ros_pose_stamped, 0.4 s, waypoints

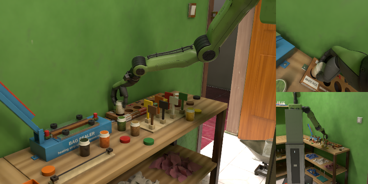R 496 -484 878, 0 0 -100, 60 -80 0, 33, tips 15 22 125, 24 71 125, 6 70 125, -10 43 56. Base. Camera 659 704 1320, -19 -93 -30, -98 20 1
pose: {position: {x: 0.4961, y: -0.4835, z: 0.8779}, orientation: {x: -0.948, y: -0.318, z: 0.000, w: 0.000}}
gripper: {position: 0.0329}
thumb: {thumb_x: 0.0155, thumb_y: 0.0224, thumb_z: 0.1246}
index: {index_x: 0.0242, index_y: 0.0705, index_z: 0.1254}
middle: {middle_x: 0.0062, middle_y: 0.0702, middle_z: 0.1250}
ring: {ring_x: -0.0102, ring_y: 0.0427, ring_z: 0.0558}
base: {forward: 0.0000, left: 0.0000, turn_left: 0.000}

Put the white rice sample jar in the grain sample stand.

pose: {position: {x: 0.4958, y: -0.4847, z: 0.8677}, orientation: {x: -0.945, y: -0.328, z: 0.000, w: 0.001}}
gripper: {position: 0.0181}
thumb: {thumb_x: 0.0165, thumb_y: 0.0392, thumb_z: 0.1205}
index: {index_x: 0.0230, index_y: 0.0611, index_z: 0.1234}
middle: {middle_x: 0.0061, middle_y: 0.0629, middle_z: 0.1229}
ring: {ring_x: -0.0102, ring_y: 0.0428, ring_z: 0.0557}
